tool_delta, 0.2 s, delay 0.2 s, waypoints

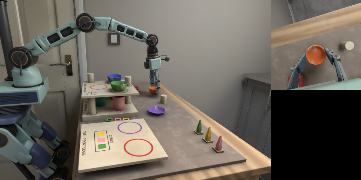R 126 305 1026, 13 99 3, 24 0 -97, 73. Base. Camera 366, 1 30 95, 100 -2 0

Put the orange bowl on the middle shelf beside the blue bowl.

R479512406500500500498 B501500500
